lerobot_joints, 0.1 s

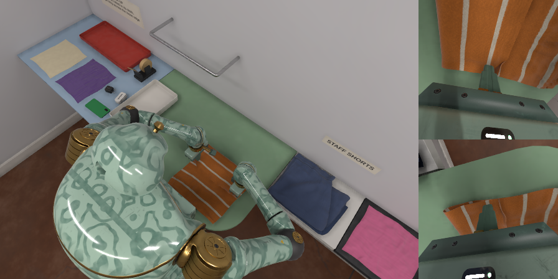R joints 54 35 -81 104 86 -100 10, 389 -142 28, 0 1 -100, -100 2 0, 0. L joints 53 30 -79 102 85 -104 11, 393 114 29, 1 0 -100, -100 2 -1, 0. Torso joints 378. Base. Camera 17 -284 1129, 39 33 -86, 64 -77 -1
{"right_j1.pos": 54.5, "right_j2.pos": 35.3, "right_j3.pos": -80.6, "right_j4.pos": 104.1, "right_j5.pos": 85.8, "right_j6.pos": -100.4, "right_j7.pos": 10.3, "right_grip.pos": 0, "left_j1.pos": 53.4, "left_j2.pos": 30.1, "left_j3.pos": -78.9, "left_j4.pos": 102.0, "left_j5.pos": 85.2, "left_j6.pos": -104.4, "left_j7.pos": 11.4, "left_grip.pos": 0, "t1.pos": 377.9, "forward.pos": 0.0, "left.pos": 0.0, "turn_left.pos": 0.0}

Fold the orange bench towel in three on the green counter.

{"right_j1.pos": 53.3, "right_j2.pos": 35.7, "right_j3.pos": -81.1, "right_j4.pos": 105.5, "right_j5.pos": 84.7, "right_j6.pos": -99.9, "right_j7.pos": 11.2, "right_grip.pos": 0, "left_j1.pos": 52.3, "left_j2.pos": 31.7, "left_j3.pos": -79.3, "left_j4.pos": 104.0, "left_j5.pos": 84.3, "left_j6.pos": -103.9, "left_j7.pos": 11.8, "left_grip.pos": 0, "t1.pos": 377.9, "forward.pos": 0.1, "left.pos": 0.0, "turn_left.pos": 0.0}
